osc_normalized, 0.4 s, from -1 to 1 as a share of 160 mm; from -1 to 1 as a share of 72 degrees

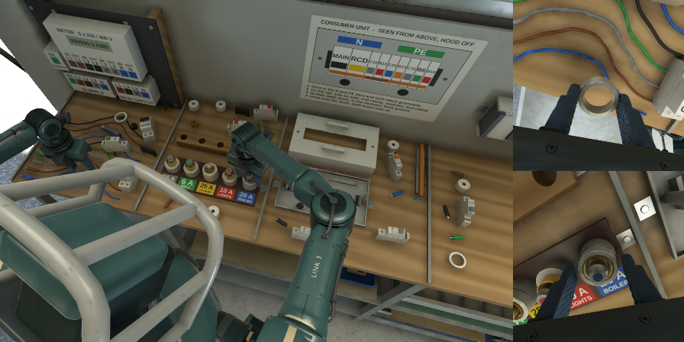R 496 51 53, 1 0 -100, -6 -100 0, 54. L 295 506 87, 1 0 -100, 32 -95 0, 44. Base. Camera 58 -196 943, 45 23 -86, 44 -90 -1

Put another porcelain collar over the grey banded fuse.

[0.006, -0.122, 0.384, -0.001, -0.008, -0.038, -0.03, 0.232, -0.318, 0.251, -0.004, -0.002, -0.086, 0.38, 0.000, 0.000, 0.000]
